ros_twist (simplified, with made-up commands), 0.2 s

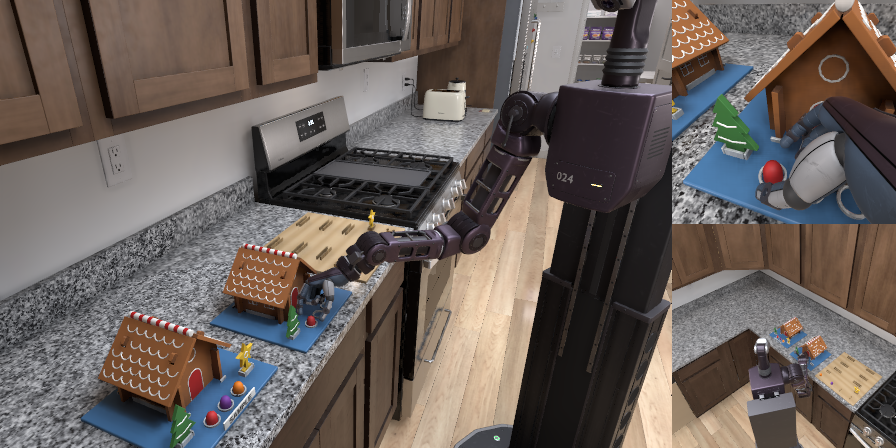R 553 -319 947, 58 33 -74, 50 -87 0, 26, tips 13 12 105, 12 66 105, 6 37 62, -8 34 55, -18 33 49. Base. Camera 995 409 1544, -53 -75 -41, -81 58 -1

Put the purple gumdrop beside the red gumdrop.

twist: {linear: {x: -0.056, y: -0.019, z: 0.102}, angular: {x: 0.05, y: 0.00, z: -0.02}}
gripper: {position: 0.026}
thumb: {thumb_x: 0.000, thumb_y: 0.000, thumb_z: 0.000}
index: {index_x: 0.000, index_y: 0.000, index_z: 0.000}
middle: {middle_x: 0.000, middle_y: 0.000, middle_z: 0.000}
ring: {ring_x: 0.000, ring_y: 0.000, ring_z: 0.000}
little: {little_x: 0.000, little_y: 0.000, little_z: 0.000}
cmd_vel: {linear: {x: 0.000, y: 0.000}, angular: {z: 0.00}}
